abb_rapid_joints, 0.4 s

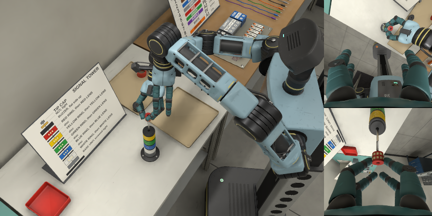R joints 75 22 -56 89 -97 78 77, 534 43 307, 18 62 -76, -96 28 0, 20, tips 19 -18 131, 19 18 132, -19 11 129, -19 -9 129. L joints 151 6 -134 55 -26 106 -57, 469 100 515, 0 0 -100, 0 -100 0, 112, tips 19 66 131, 19 -66 131, -19 -66 131, -19 66 131. Torso joints 709. Base. Camera 421 740 1331, 5 -58 -81, -100 -9 0
T_ROB_R: MoveAbsJ [75.3,22.0,-56.4,89.5,-96.6,77.7,77.3], vmax, fine, tool0;
T_ROB_R: g_MoveTo 19.7;
T_ROB_R: Set_thumb [18.9,-17.7,131.0];
T_ROB_R: Set_index [18.6,18.2,131.6];
T_ROB_R: Set_middle [-18.6,10.6,129.0];
T_ROB_R: Set_ring [-18.6,-8.9,129.0];
T_ROB_L: MoveAbsJ [151.1,6.3,-133.8,55.2,-25.7,106.1,-56.8], vmax, fine, tool0;
T_ROB_L: g_MoveTo 111.7;
T_ROB_L: Set_thumb [18.6,66.1,131.0];
T_ROB_L: Set_index [18.6,-66.1,131.0];
T_ROB_L: Set_middle [-18.6,-66.1,131.0];
T_ROB_L: Set_ring [-18.6,66.1,131.0];
Set_torso [709.3];
Set_base [0.0,0.0,0.0];

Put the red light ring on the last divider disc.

T_ROB_R: MoveAbsJ [71.0,23.3,-58.3,91.0,-98.9,73.9,76.0], vmax, fine, tool0;
T_ROB_R: g_MoveTo 5.1;
T_ROB_R: Set_thumb [18.9,-12.1,129.5];
T_ROB_R: Set_index [18.6,9.1,128.9];
T_ROB_R: Set_middle [-18.6,10.3,128.9];
T_ROB_R: Set_ring [-18.6,-8.8,129.1];
